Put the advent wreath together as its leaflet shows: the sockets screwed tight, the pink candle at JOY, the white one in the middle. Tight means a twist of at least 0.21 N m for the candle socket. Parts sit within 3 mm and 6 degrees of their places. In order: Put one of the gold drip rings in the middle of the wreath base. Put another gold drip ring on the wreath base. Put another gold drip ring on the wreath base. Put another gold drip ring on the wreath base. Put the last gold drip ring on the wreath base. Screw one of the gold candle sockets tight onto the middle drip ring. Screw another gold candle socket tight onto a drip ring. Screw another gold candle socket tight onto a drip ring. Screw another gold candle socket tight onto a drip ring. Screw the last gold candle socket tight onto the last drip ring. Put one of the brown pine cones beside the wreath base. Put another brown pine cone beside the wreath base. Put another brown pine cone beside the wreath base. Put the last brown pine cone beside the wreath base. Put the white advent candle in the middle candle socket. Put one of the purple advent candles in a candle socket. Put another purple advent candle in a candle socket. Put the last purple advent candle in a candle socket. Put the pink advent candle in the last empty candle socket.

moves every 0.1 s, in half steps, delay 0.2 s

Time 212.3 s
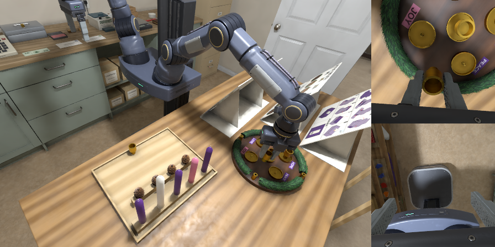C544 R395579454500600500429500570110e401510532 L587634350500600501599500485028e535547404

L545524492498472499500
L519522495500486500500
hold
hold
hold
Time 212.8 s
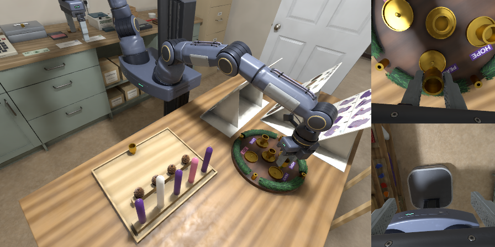C544 R395579454500600500429500570110e401510532 L601638347500600500599500516028e545566401

hold
L499512502
L497528505
L497530505498500500500
L499520502
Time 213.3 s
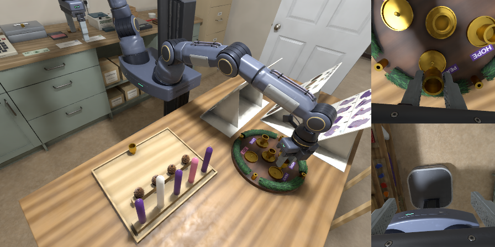C544 R395579454500600500429500570110e401510532 L601640347500600500599500516028e545567401

L500514502
L501510504
hold
hold
hold
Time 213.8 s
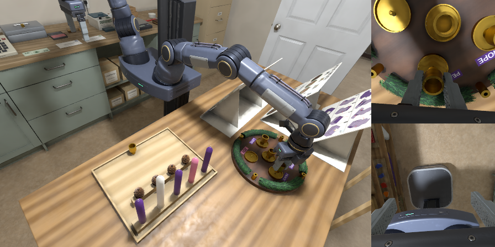C544 R395579454500600500429500570110e401510532 L600646347500600500599500516028e546569400

L499498502
hold
hold
hold
L500502502
L500508502
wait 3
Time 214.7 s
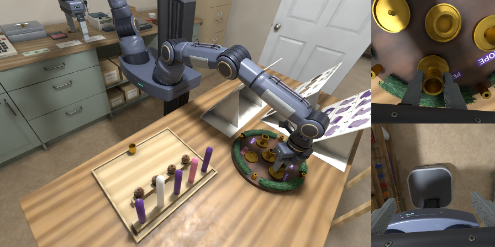C544 R395579454500600500429500570110e401510532 L600647347500600500599500516028e546569400

L499506504
L499512504
hold
L501502504
hold
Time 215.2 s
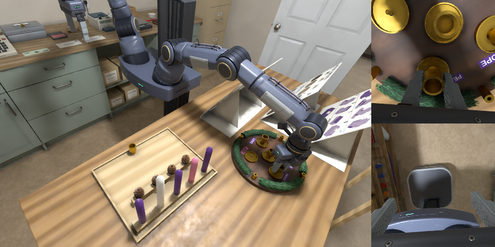C544 R395579454500600500429500570110e401510532 L600648347500600499599500516028e546570400

hold
L501502504500546500500
L501502504500592498500
L501502504500614498500
L501502504500612498500
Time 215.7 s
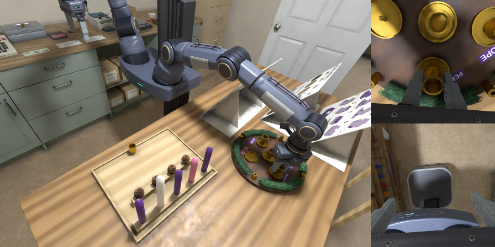C544 R395579454500600500429500570110e401510532 L600648347500600500600500493028e546570400

L501502504500616498500
L501502504500616498500
L501502504500614498500
L501502504500614498500
L501502504498614499500e511496512
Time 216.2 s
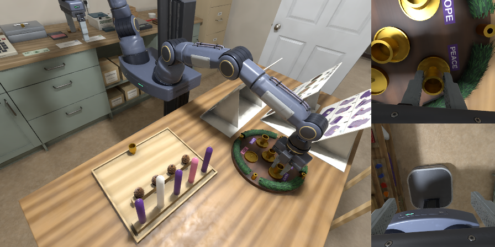C544 R395579454500600500429500570110e401510532 L600649347499600500545500411028e548570401

L501502504498616499500
L501502504498614499500
L501500504498614499500
L500500502498614499500
L500500502498616499500
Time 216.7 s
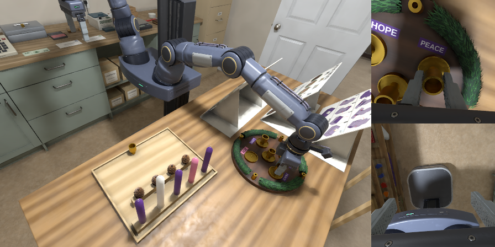C544 R395579454500600500429500570110e401510532 L600649347500600500447500415028e550570403

L500500502498612499500
L501500504498614499500
L501500504498616500500
L501500504500612500500
L500500502500614498500
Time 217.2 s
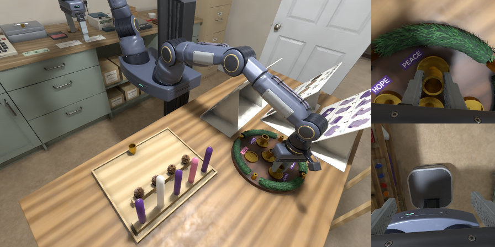C544 R395579454500600500429500570110e401510532 L600649347500600500400500504028e551569405

L500500502500614498500
L501500504500614498500
L501500504500614498500
L501500504498614499500
L501500504498614499500
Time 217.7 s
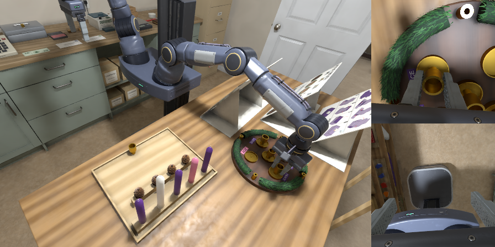C544 R395579454500600500429500570110e401510532 L600649347500600500453500588028e553570406

L501500504498614499500
L500500502498604499500
L500500502498566499500
L500500502498526499500
hold
